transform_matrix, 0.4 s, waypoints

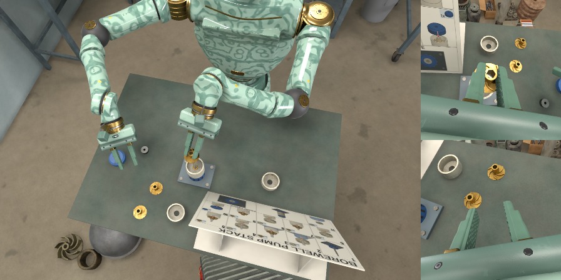R 699 -263 930, 61 38 -69, 51 -86 -1, 37. L 651 -51 1031, 71 -13 -69, -18 -98 0, 16. Base. Camera 926 101 1821, -38 -12 -92, -24 97 -3
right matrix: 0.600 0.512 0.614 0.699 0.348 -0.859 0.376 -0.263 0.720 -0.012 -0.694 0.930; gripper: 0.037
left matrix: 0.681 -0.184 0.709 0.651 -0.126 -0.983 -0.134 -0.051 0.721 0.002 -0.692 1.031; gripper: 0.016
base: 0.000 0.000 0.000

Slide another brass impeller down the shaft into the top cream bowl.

right matrix: 0.602 0.508 0.616 0.699 0.349 -0.861 0.369 -0.263 0.718 -0.007 -0.696 0.930
left matrix: 0.682 -0.185 0.707 0.651 -0.127 -0.983 -0.135 -0.051 0.720 0.002 -0.694 1.020; gripper: 0.008
base: -0.001 0.000 0.000
